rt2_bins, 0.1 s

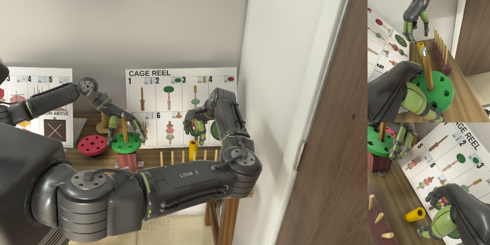R 594 -219 125, -1 0 -100, 57 82 0, 55, tips 15 12 124, 24 82 126, 7 82 125, -10 40 66, -21 39 60. L 489 -2 111, -41 -27 -87, -55 84 0, 96, tips 14 9 124, 21 -106 124, 4 -104 125, -13 -96 122, -28 -97 106. Base. Camera -232 -503 836, 74 30 -60, 38 -93 1

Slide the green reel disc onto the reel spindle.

0 128 129 125 128 128 128 107 128 128 128 128 128 128 128 128 128 128 128 128 128 128 128 128 128 128 128 128 128 33 128 128 128 128 128 128 128 128 128 128 128 128 128 128 128 128 128 128
